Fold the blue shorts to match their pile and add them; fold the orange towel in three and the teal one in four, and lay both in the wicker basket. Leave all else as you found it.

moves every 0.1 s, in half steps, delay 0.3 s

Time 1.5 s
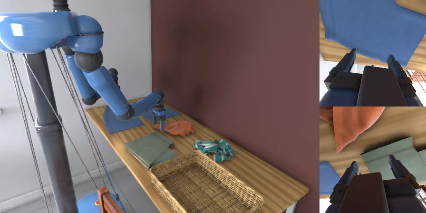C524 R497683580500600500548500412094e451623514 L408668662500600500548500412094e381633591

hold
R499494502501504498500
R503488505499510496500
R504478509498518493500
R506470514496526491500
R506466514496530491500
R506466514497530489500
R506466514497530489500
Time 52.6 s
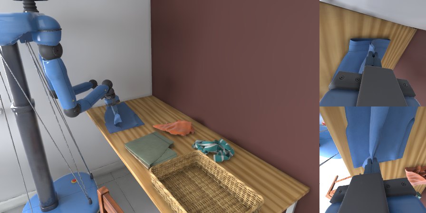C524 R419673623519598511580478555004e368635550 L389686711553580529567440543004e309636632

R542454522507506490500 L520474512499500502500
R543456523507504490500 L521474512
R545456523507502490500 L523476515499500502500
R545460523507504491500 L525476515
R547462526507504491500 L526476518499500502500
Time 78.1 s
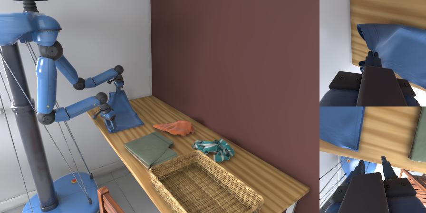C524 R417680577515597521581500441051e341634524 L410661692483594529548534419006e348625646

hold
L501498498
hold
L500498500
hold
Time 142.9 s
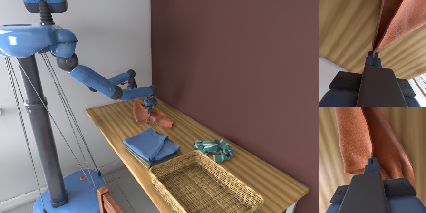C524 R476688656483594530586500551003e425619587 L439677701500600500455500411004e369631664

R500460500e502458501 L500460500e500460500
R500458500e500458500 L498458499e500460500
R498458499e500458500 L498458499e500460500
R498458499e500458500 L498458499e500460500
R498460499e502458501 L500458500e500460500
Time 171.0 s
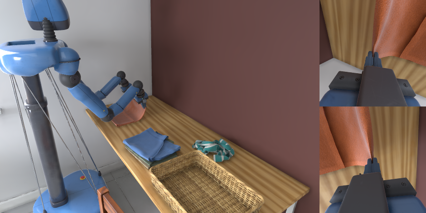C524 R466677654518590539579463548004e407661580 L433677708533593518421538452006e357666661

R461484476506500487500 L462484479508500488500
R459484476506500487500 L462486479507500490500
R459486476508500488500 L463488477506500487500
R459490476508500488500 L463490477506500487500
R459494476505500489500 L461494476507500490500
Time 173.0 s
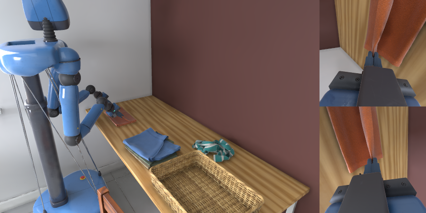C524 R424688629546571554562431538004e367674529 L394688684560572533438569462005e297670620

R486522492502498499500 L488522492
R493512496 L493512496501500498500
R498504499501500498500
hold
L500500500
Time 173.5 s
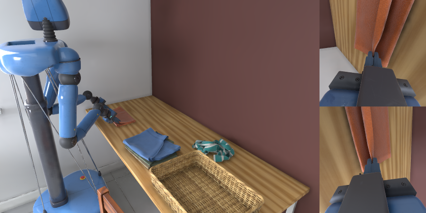C524 R419695626546569555560430537004e365672520 L390696681562571534440571463005e290666615

R500498500500500500510 L500500500500500500504
R501496498500500500506 L498498499
R499494498500500500515 L498494499500500500513
R496494499 L498492499
R496494499500500500518 L498494499500500500513
R499494498 L497494497
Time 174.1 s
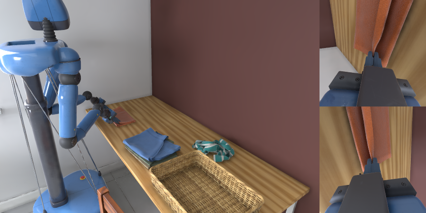C524 R420695626547569555560429538012e365672520 L390696681562571534440571463008e289666615

R497494497500500500505 L497494497499500502500
R491494495499500504500 L491494495496500505500
R485494494495500509500 L484492491495500509503
R477492487492500514500 L477492487492500512500
R471490484489500518503 L471492484491500516500
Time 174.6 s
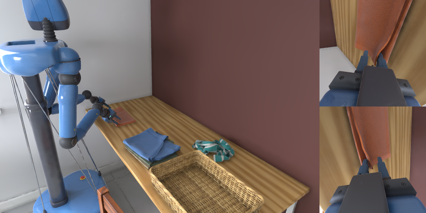C524 R418694626546569555560430538029e365672520 L389694681561571534439570463028e289666615

R473490486492500514500 L473490486491500516500
R480492490495500511500 L480492490493500510500
L491498495496500505500
R498500499
L500500500
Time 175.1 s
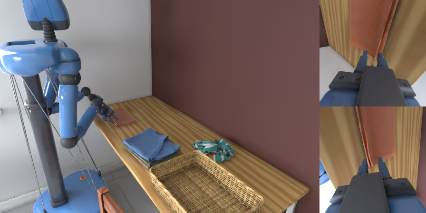C524 R412691622537578550569441542032e366672522 L382692677552581528431559458031e290666615

hold
R500498500 L500498500
R500490500e501492502 L500490500e499490502
R500476500e501476502 L500476500e499476502
R500462500e501464502 L500462500e499464502
R500452500e501462504 L500452500e501462502
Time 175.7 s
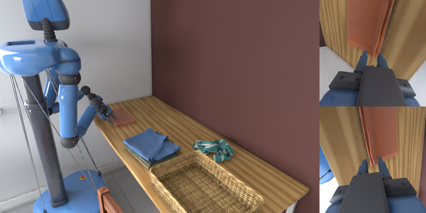C524 R411691622536580549570442543032e367672522 L381691677551582528430558458031e290665615

R500452500e501462504 L500452500e501462502
R500458500e501462504 L500458500e501462502
R500462500e499462502 L500462500e500462500
R500464500e500462500 L500464500e500462500
R500464500e500462500 L500464500e500462500
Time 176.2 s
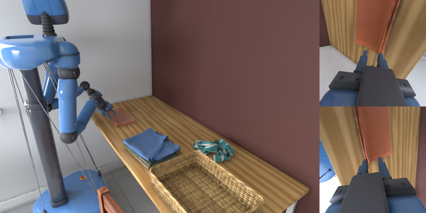C524 R411679622536579549570442543032e367661523 L381680677551582528430558458031e291655615

R500466500e500462500 L500466500e498462499
R500474500e499460496 L500474500e496460499
Re499474496 L500488500e496474499
hold
hold
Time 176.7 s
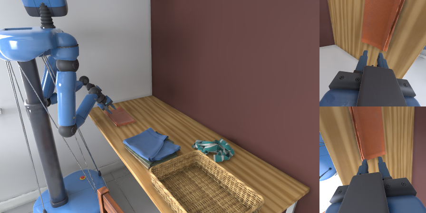C524 R411669622536579549570442543032e367651522 L382670677551582528430558458031e290644615

R500496500
hold
R500500500498500501500 L500500500499500502503
R501504504495502503500 L502504499495502503500
R502510509493502504505 L505510495489504503506
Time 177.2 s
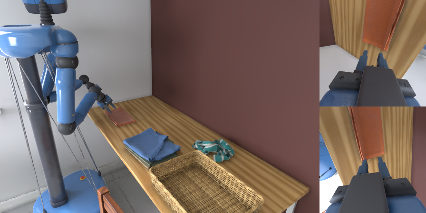C524 R411669622536579549570442543032e367650522 L382669677551582528430558458031e290643615

R500518515488504507500 L510516494482506503500
R501524519485504510509 L512522495478508504504
R501528517482504512500 L512526495477508506500
R502530515483506510503 L510528493477508508503
R502532513483506510500 L510528493475508507500
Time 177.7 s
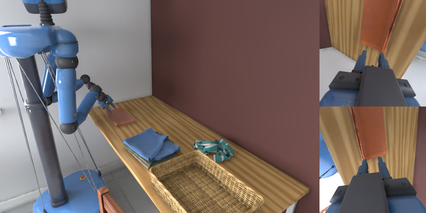C524 R411672624533584542573449545036e369652530 L383672676549585517427551455041e297646617

R501532511483506510504 L508528494476508506504
R501534511485506510500 L506530493477508506500
R500536508484504512504 L506534493477508506503
R501536504482504512500 L506534493476508506500
R501536502483504510500 L504534495476508506500
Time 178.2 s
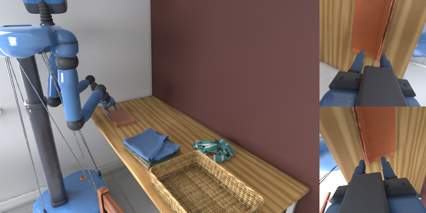C524 R412681628526593526580464548048e373653542 L386680674544589493421535451048e308650623

R502540501487504509500 L501538496481506507500
R502544501492502508500 L502542499488504507500
R502544501494502507500 L502544499494502507500
R500542500496500505500 L500544500496500505500
R500536500499500504500 L500536500497500503500
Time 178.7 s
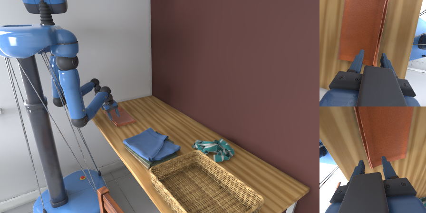C524 R412692629517598511585480549052e376653550 L387691673538588472415520451051e314652629

R501526498499500504494 L500524500499500502495
R502512501 L502512501
R503502503500500500488 L503502503500500500489
R503500503 L505500504
R504500501498500499493 L505500504500500500487
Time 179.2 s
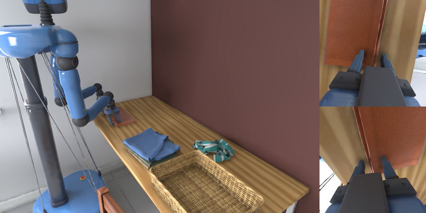C524 R413702629513599508586485549052e376653551 L387700673534589469415516451051e315652630

R506500502 L506500502
R506500502500500500490 L504500501499500502491
R505500504500500500490 L505500504
R505500504500500500495 L506502502500500500494
R506500502 L505500504
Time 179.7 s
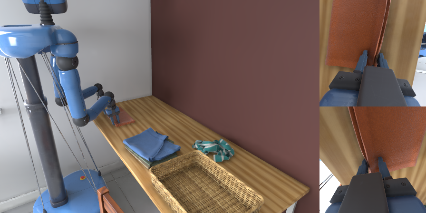C524 R414701630514599508585484550027e377652552 L389700673534589469415516451026e316652632

R506502502500500500490 L503500503500500500492
R505502504 L505500504
R506502502499500502496 L506500502499500502493
R506502502 L505500504
R506506502498500499495 L505500504500500500494
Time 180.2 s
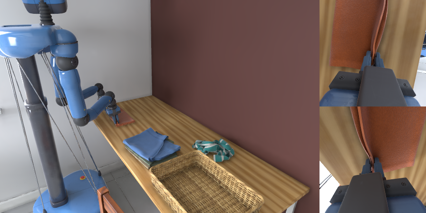C524 R415701631514599508585484550012e377652553 L390700674535589469415516451014e317652633

R508506502 L507500504500500500494
L505500504500500500495
R502508499 L504500501500500500495
L502500501500500500495
hold
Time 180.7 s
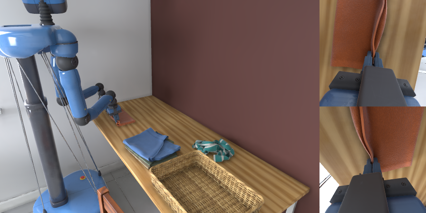C524 R416700632513599508585485550007e378652554 L391700675534589469415515450010e318653634

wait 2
R502502499e499494498 L502494501e500494500
R502490499e499482498 L502482501e500482500
R502476499e499468498 L502470501e500468500
R501460498e499460498 L500460500e500460500
R501448498e500458500 L498450499e500458500
